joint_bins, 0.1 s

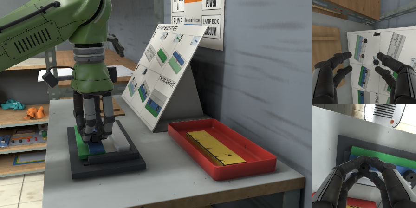R joints -5 -22 50 85 120 148 24, 423 -167 927, 0 0 -100, -20 98 0, 0, tips 20 -3 146, 18 4 146, -18 4 145, -18 -5 145. L joints 10 -24 44 99 154 89 -39, 559 279 1022, 69 12 -71, 72 -9 68, 55, tips 18 35 146, 18 -35 147, -18 -35 146, -18 35 147. Torso joints 796. Base. Camera 330 -816 1155, 32 91 -25, 94 -33 -2

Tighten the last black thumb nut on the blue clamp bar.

128 133 120 133 123 134 164 0 128 128 128 128 128 128 128 128 128 128 128 128 128 128 128 128 128 128 128 110 128 128 128 128 128 128 128 128 128 128 128 128 128 128 128 128
